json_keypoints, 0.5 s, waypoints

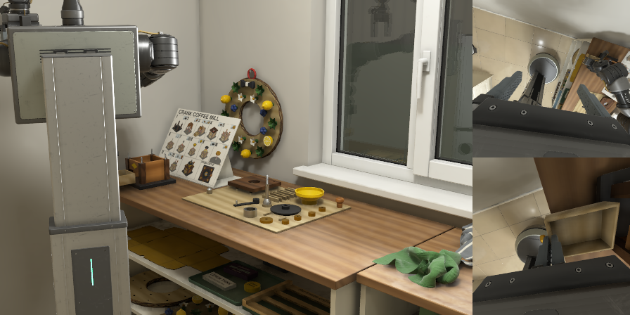R 528 -90 65, 0 0 -100, 37 -93 0, 4. L 399 164 563, 0 0 -100, 47 -88 0, 110. Base. Camera -1807 42 666, 94 -27 -23, -28 -96 -1
{"right": {"points": [527.5, -90.2, 185.1, 523.4, -79.1, 65.1, 532.1, -101.4, 65.1]}, "left": {"points": [399.2, 163.9, 683.3, 429.0, 106.7, 563.1, 368.4, 221.7, 563.5]}, "base": [0.0, 0.0, 0.000]}

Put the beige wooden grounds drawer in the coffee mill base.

{"right": {"points": [533.8, -109.5, 180.9, 530.8, -100.6, 60.9, 538.0, -119.3, 61.0]}, "left": {"points": [398.5, 163.3, 683.4, 428.3, 106.0, 563.2, 367.7, 221.0, 563.7]}}
